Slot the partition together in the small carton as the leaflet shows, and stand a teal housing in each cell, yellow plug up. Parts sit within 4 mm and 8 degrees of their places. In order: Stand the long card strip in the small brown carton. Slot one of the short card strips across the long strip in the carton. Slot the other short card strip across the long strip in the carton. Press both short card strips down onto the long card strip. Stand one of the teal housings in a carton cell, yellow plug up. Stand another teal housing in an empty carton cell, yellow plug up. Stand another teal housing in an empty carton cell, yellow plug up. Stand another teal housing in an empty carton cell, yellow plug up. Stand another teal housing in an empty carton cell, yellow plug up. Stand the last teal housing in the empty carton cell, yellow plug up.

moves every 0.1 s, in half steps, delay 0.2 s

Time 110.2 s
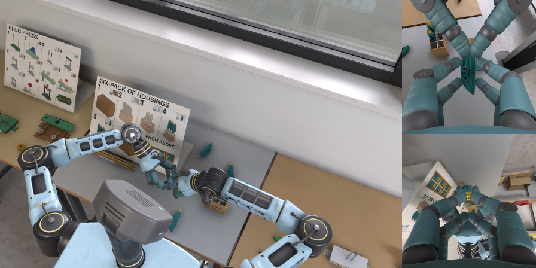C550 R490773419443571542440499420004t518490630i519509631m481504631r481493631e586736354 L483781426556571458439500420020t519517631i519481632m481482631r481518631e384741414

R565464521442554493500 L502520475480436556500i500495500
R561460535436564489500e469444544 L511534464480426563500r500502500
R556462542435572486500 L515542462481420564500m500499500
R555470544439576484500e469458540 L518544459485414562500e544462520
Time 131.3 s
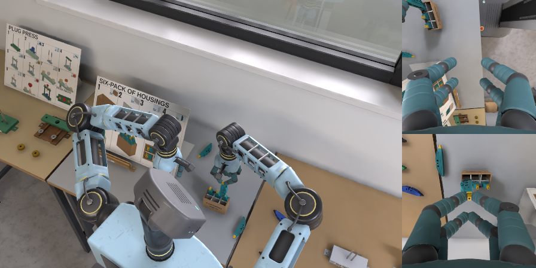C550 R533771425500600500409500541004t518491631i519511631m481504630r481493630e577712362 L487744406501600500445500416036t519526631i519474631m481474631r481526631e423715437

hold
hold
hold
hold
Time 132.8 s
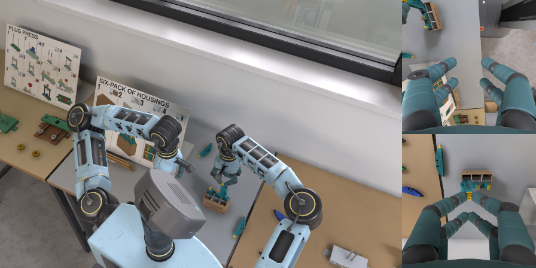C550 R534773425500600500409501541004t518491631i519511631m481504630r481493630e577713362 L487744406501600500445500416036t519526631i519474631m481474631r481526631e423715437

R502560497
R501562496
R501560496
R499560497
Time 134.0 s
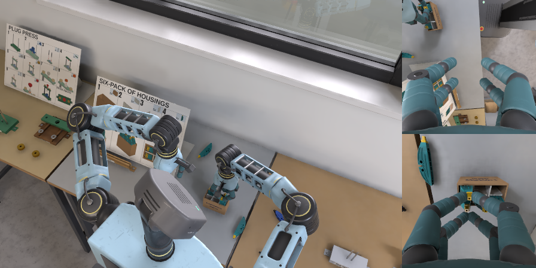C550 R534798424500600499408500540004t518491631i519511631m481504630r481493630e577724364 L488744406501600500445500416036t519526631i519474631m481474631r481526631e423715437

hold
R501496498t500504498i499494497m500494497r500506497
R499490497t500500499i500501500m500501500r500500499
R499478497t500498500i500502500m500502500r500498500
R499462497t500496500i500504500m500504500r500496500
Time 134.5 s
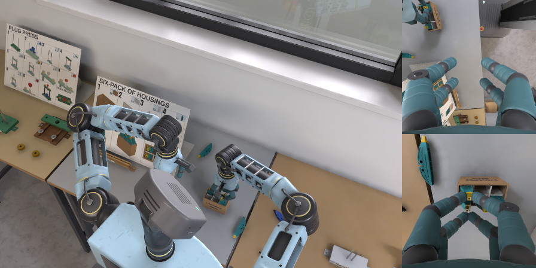C550 R534797424500600499408500540004t518491631i519511631m481505630r481493630e577724364 L488744406501600500445500416036t519526631i519474631m481474631r481526631e423715437

R510442492500496500500t500491500i500509500m500512500r500491500
R527422484502490501500r500491500
R553408470502484501500i500504500
R582400456500476500500m500505500
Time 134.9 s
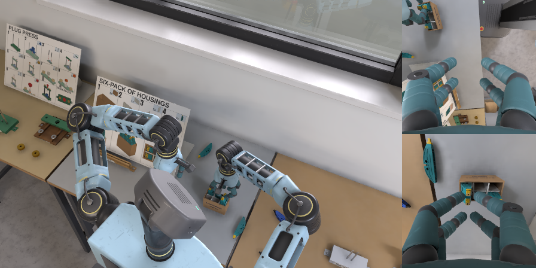C550 R534791424500600499408500539016t518485631i519517631m481512631r481487630e578721364 L487744406501600500445500416036t519526631i519474631m481474631r481526631e423715437

R604400444501470498500
R616400437500466500500
R617402436500464500500
R616406437498464499500
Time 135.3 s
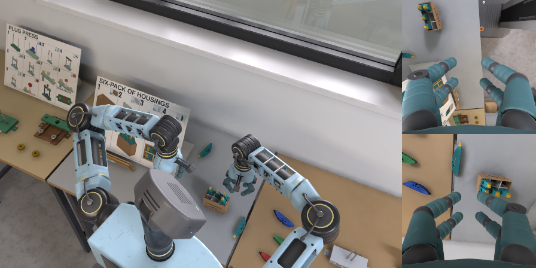C550 R547775418500600501403500526023t518481631i519519631m481518631r481482630e586715354 L488744406501600500445500416036t519526631i519474631m481474631r481526631e423715437

R602418443498468499500r500499500 L499498497
R583434454498476499500
R557456468498484499500
R531476482
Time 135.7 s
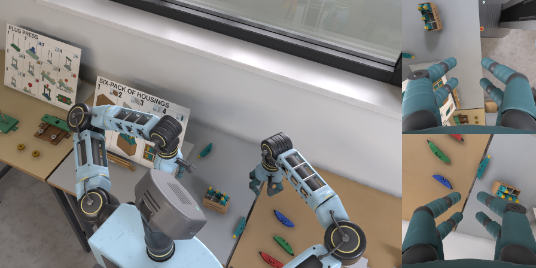C550 R565760408499600501400499507023t518481631i519519631m481519631r481482630e596711339 L488744405501600500445500416036t519526631i519474631m481474631r481526631e423715437

hold
R502496497
hold
hold
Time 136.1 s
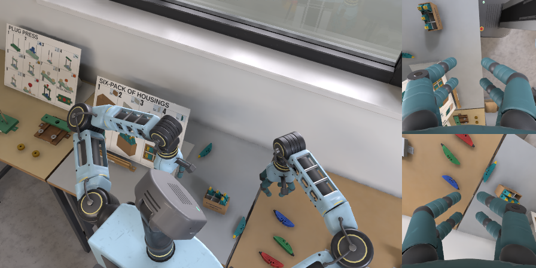C550 R571756405499600500400499502023t518481631i519519631m481519631r481481630e598710334 L488744405501600500445500416036t519526631i519474631m481474631r481526631e423715437

hold
B501506503
B503516509
B505528516
B506539522
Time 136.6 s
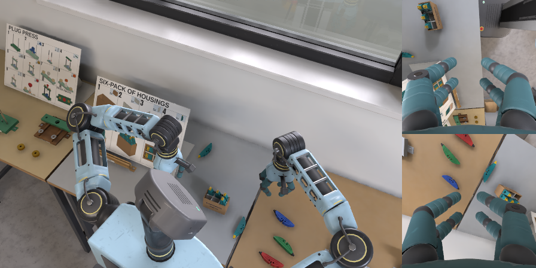C550 R570756406499600500400499501023t518481631i519519631m481519631r481481630e598710335 L487743406500600500446500416036t519526631i519474631m481474631r481526631e423715437

B507549528
B509556532
B510561535
B510563536
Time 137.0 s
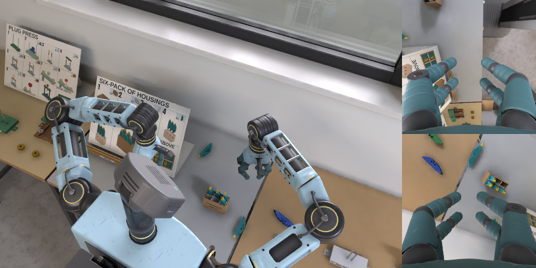C550 R551756424499600500400499495023t518481631i519519631m481519631r481481630e585710352 L468744418500600500451500413036t519526631i519474631m481474631r481526631e404715444

B509564536
B509562535
B508558533
B508552530
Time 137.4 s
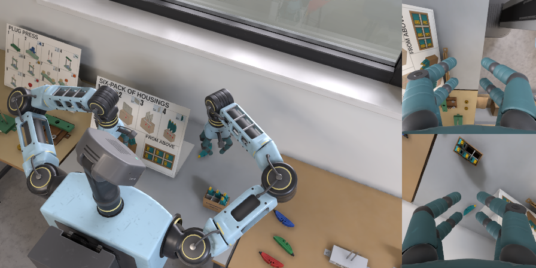C550 R520756449500600500401500484023t518481631i519519631m481519631r481481630e563710380 L438744434500600500461500408036t519526631i519474631m481474631r481526631e373715453

B507544525
B506534519
B504522513
B502510506
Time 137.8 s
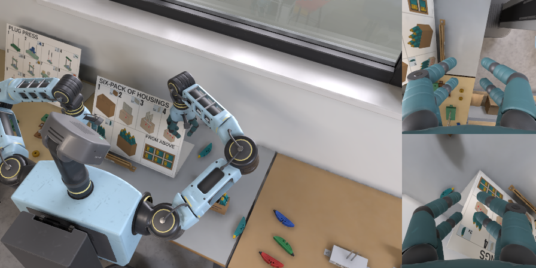C550 R493756465500600500403500476023t518481631i519519631m481519631r481481630e541710402 L413744444501600500468500405036t519526631i519474631m481474631r481526631e346715458

hold
hold
hold
hold
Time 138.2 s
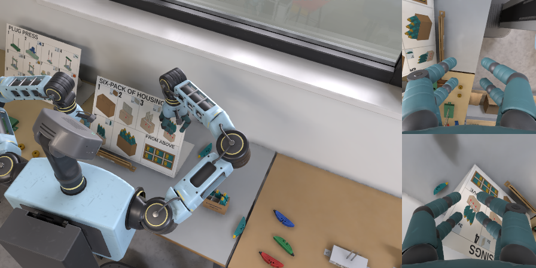C550 R489756468500600500403500475023t518481631i519519631m481519631r481481630e535710407 L409744446500600500470500405036t519526631i519474631m481474631r481526631e339715459

L494500501500500500500
hold
hold
hold
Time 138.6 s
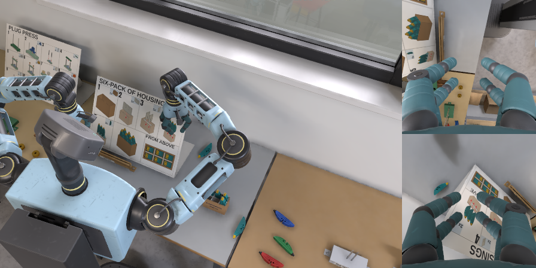C550 R489756468500600500403500475023t518481631i519519631m481519631r481481630e535710407 L409744446500600500470500405036t519526631i519474631m481474631r481526631e338715459

R520508484500482500500t500495500i500505500m500505500r500495500
R540518471500460500500
R563534463500434500500
R576544461500416500500
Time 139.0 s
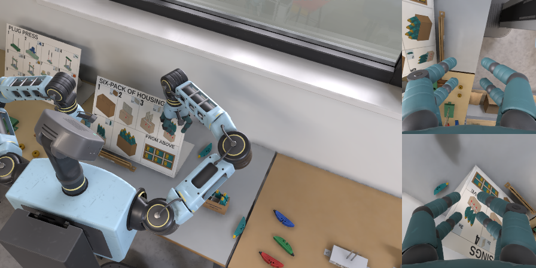C550 R490757467500600500404500470026t518479631i519521631m481521631r481479630e535710407 L409743446500600500470500405036t519526631i519474631m481474631r481526631e339715459

R576554471500404500500
R571558487500400500500
R560564506500398500500
R552568522501398498500
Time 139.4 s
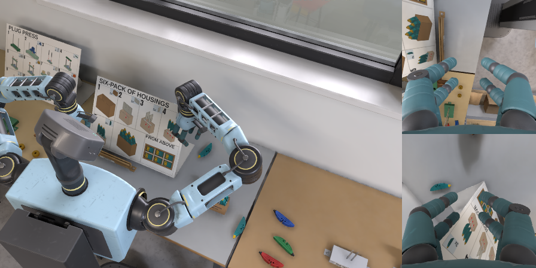C550 R502764462499600500428499431032t518476631i519524631m481524631r481476631e543716399 L409743446500600500470500405036t519526631i519474631m481474631r481526631e338715459

R545570537501398498500e498526513
R539572550501398498500
R531576561501398498500
R528578571503398499500
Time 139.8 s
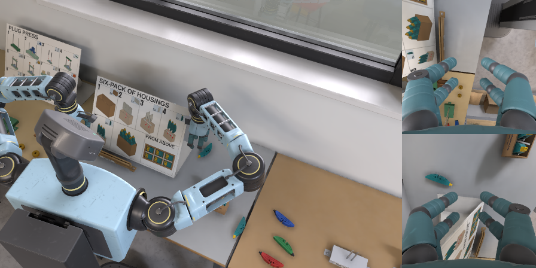C550 R511775466499600500478499403032t518476631i519524631m481524631r481476631e545722397 L409743446500600500470500405036t519526631i519474631m481474631r481526631e338715459

R524582576503398499500
R522586579503398499500
R520590578503400499500
R519594573503408499500
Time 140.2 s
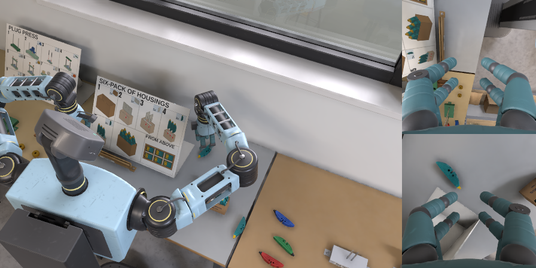C550 R516788478499600499534499406032t518476631i519524631m481524631r481476631e542727404 L409743446500600500470500405036t519526631i519474631m481474631r481526631e339715459

R512588554503430499500
R507574533504456498500
R502548516
R499524504503492499500
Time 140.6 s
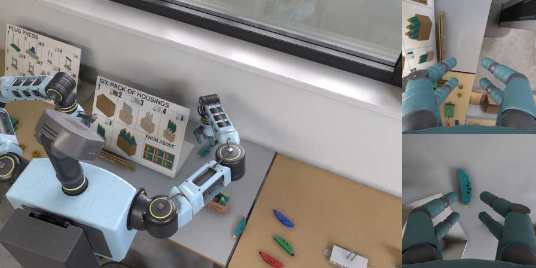C550 R519803489499600498574500433032t518476631i519524631m481524631r481476631e534735414 L409744446500600500470500405036t519526631i519474631m481474631r481526631e339715459

hold
hold
hold
hold
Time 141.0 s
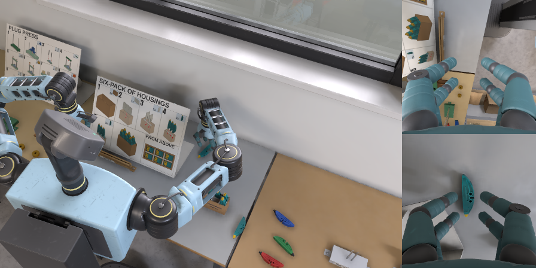C550 R519808490500600500578500438032t518476631i519524631m481524631r481476631e532738416 L409743446500600500470500405036t519526631i519474631m481474631r481526631e338715459

hold
R498498499
R497496501
hold
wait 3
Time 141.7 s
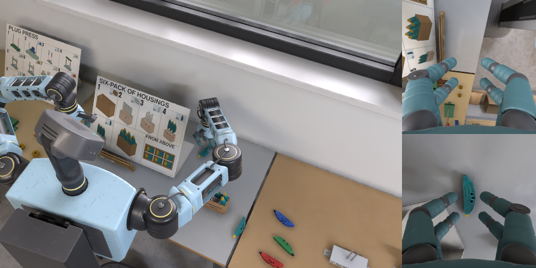C550 R519808490500600500578500437032t518476631i519524631m481524631r481476631e532738416 L409743446500600500470500405036t519526631i519474631m481474631r481526631e338715459

R499510497
R499524497
R499538497
R501544498
R499542497
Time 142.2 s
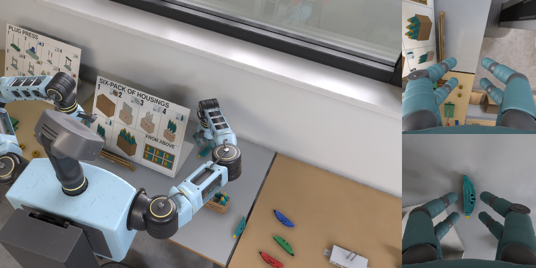C550 R519810490500600500578500437032t518476631i519524631m481524631r481476631e531738416 L409743446500600500470500405036t519526631i519474631m481474631r481526631e339715459

R499532497
R499520497
hold
hold
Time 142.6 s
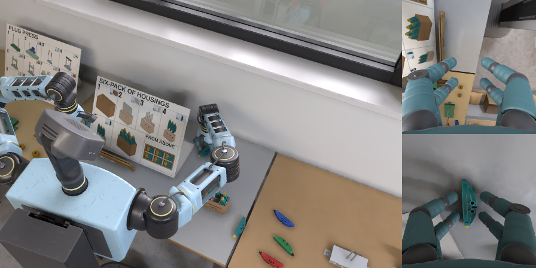C550 R519817490500600500578500437032t518476631i519524631m481524631r481476631e530742417 L409743446500600500470500405036t519526631i519474631m481474631r481526631e339715459

hold
hold
Rt500504500i500496500m500495500r500504500 L508500503498500496500t500494500i500506500m500505500r500495500
L519500508497500491500
Ri500496500 L536500514495500485500m500505500
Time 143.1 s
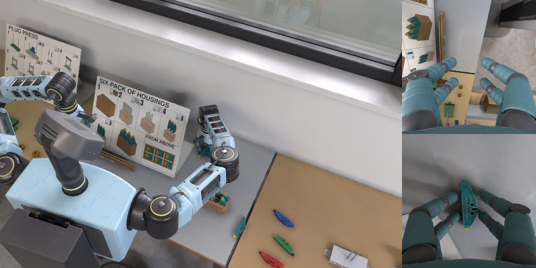C550 R519817490500600500578500437032t518476631i519524631m481524631r481476631e530742417 L409743446500600500470500405036t519526631i519474631m481474631r481526631e338715459

Rt500504500i500496500m500496500r500504500 L549498520494500480500t500497499i500504499m500504499r500497500
R499498497i500496500m500496500 L560500525493500474500t500500499i500501500m500501500
R499494497t500504500i500496500m500496500r500504500 L569500529491500470500
R499486497t500504500i500496500m500496500 L573500531490500467500t500501500
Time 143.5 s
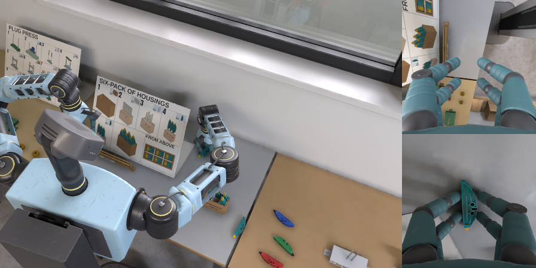C550 R519817490500600500578500437023t518481631i519519631m481518631r481481630e530742417 L415744449508600497470500405023t519519631i519480631m481480631r481521631e340716460

R497472493502502501500i500496500m500501500r500499500 L575500532491500466500
R493450474503516509500t500501500i500497499m500497499r500502499 L575502532491500466500
R485426450505534522500t500503499i500492497m500491497r500508498e558464440 L576502531491500466500
R479404424504552534500t500506497i500488495m500486495r500513496 L577502529491500466500
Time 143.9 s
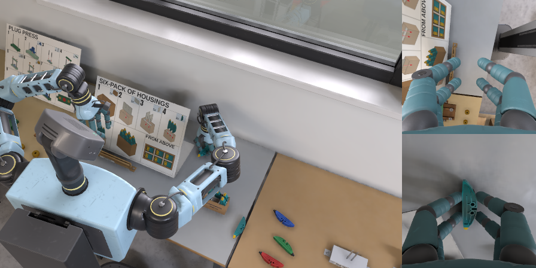C550 R519815490499600500578501437018t518483631i519517631m481517631r481482631e531741417 L427744454526596492470500405024t519520631i519480631m481479631r481520631e343719462

R471388409503562543500t500508497i500488495r500513496 L577502529490500467500
R464382402500566548500i500489496 L577504529490498467500
R455378405496568550500 L576504531490498467500
R441376415491568554500 L576506531490500467500
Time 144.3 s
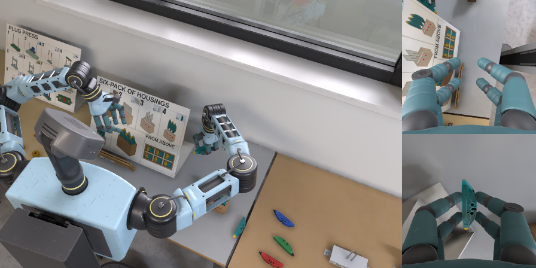C550 R515800479482598506556515418016t518484630i519515630m481515631r481483631e542735404 L440744459542590486470499405024t519520631i519480631m481479631r481520631e346723465

R428378428485566555500 L574506530491500466500
R412380444483564556500 L572508526492500468500e527530510
R400384458478560555500 L567510522494498472500e528522509
R393388470476554554500e504484479 L558512517495498478500
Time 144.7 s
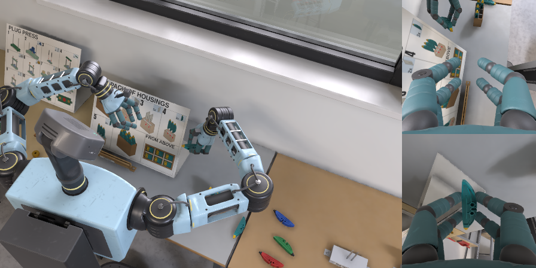C550 R505780466459590514516522404016t518484630i519516630m481515631r481483631e550732386 L453745464557580481469499405024t519520631i519480631m481479631r481520631e350728467

R396396477475548553500e501484491 L548516510497498483500
R412414485477540545500e499482497 L537516503
R431436488481530536500 L524516497499500494500
R457460493488518521500 L513510494
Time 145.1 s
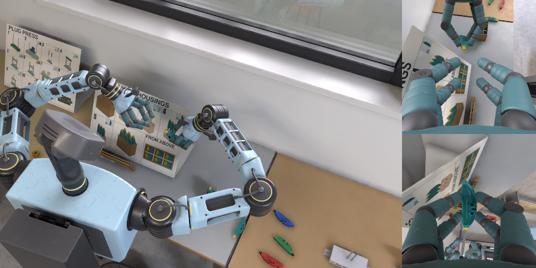C550 R488762461440577520481510402016t518484630i519516630m481515631r481483631e552730381 L463747467566572479470500405024t519520631i519480631m481479631r481520631e354732468

hold
L499502497
R497496498499500502500
hold
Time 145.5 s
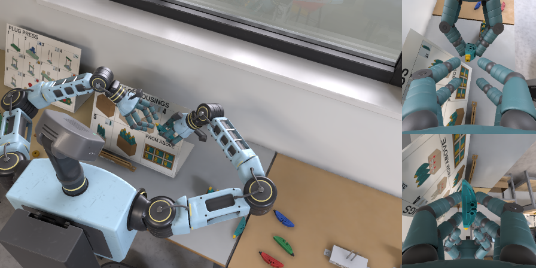C550 R481756461433571522470500405016t518484630i519516630m481515631r481483631e552728381 L466749466567571479470500405024t519520631i519480631m481479631r481520631e356733469

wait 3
L496498499
hold
L496498499
hold
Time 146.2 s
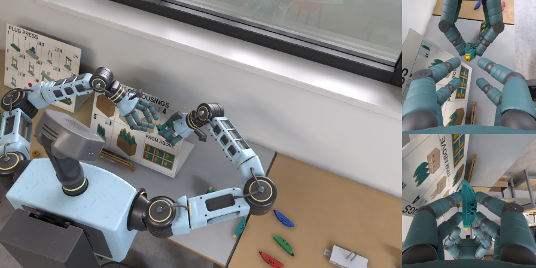C550 R481755460433571521470500405016t518484630i519516630m481515631r481483631e552728381 L466749466567571479470500405024t519520631i519480631m481479631r481520631e356733469

hold
L509508497497500498500t500496500i500506500m500505500r500496500
L519518496495502497500
L519518496t500496500i500506500m500505500r500496500
Lt500496500i500506500m500505500r500496500
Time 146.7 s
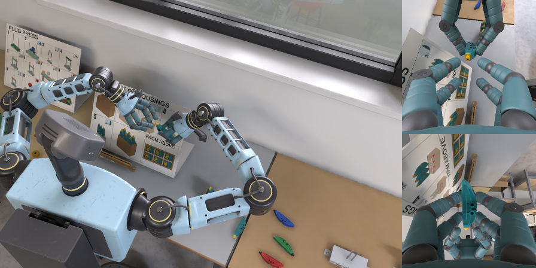C550 R481755460433571521470500405016t518484630i519516630m481515631r481483631e552728381 L466749467567571479470500405023t519520631i519480631m481480631r481520631e356733469

Lt500496500i500506500m500505500r500496500
Lt500496500i500506500m500505500r500496500
Lt500496500i500506500m500505500r500496500
Lt500496500i500501499m500505500r500496500
